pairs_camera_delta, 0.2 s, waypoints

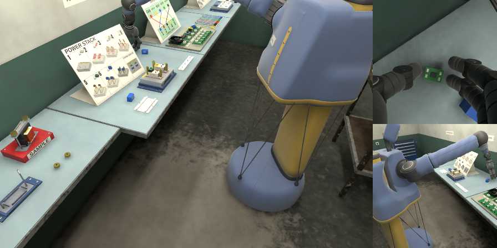R -381 -521 1777, -13 52 84, 84 -39 37, 38, tips 0 -31 177, 15 29 179, -15 29 178. Base. Camera 1579, 3 -77 -63

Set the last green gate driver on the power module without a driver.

position x=+0 y=+5 z=+4 rotation rx=+0.0 ry=+0.0 rz=+0.0 grip=+1 thumb thumb_x=+0 thumb_y=+0 thumb_z=+0 index index_x=+0 index_y=+0 index_z=+0 middle middle_x=+0 middle_y=+0 middle_z=+0 | base forward=-1 left=+0 turn_left=+0.0
